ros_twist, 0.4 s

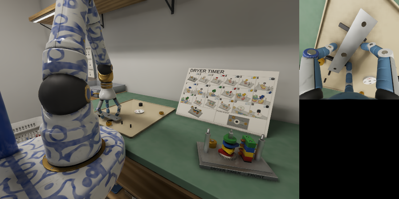R 355 223 25, 0 0 -100, 100 -2 0, 68, tips 0 -42 146, 36 21 146, -36 21 147. Base. Camera -96 -367 320, 79 55 -29, 57 -82 0

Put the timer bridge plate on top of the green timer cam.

twist: {linear: {x: 0.000, y: 0.000, z: 0.000}, angular: {x: 0.00, y: 0.00, z: 0.00}}
gripper: {position: 0.058}
thumb: {thumb_x: 0.000, thumb_y: 0.013, thumb_z: 0.000}
index: {index_x: -0.011, index_y: -0.005, index_z: 0.000}
middle: {middle_x: 0.013, middle_y: -0.009, middle_z: 0.000}
cmd_vel: {linear: {x: 0.000, y: 0.000}, angular: {z: 0.000}}
